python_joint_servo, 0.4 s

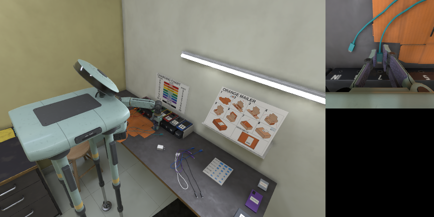R joints -65 93 92 112 -93 -87 -47, 681 71 795, -1 0 -100, 0 100 0, 15. Torso joints 621. Base. Camera -204 -777 1808, 63 56 -55, 70 -71 8
arm.servo_j([-1.131, 1.623, 1.602, 1.949, -1.617, -1.526, -0.814])
arm.gripper.move(0.015)
torso.move(0.621)
base.move(0.000, 0.000, 0.000)

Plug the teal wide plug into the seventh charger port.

arm.servo_j([-1.099, 1.616, 1.602, 1.891, -1.610, -1.528, -0.792])
arm.gripper.move(0.000)
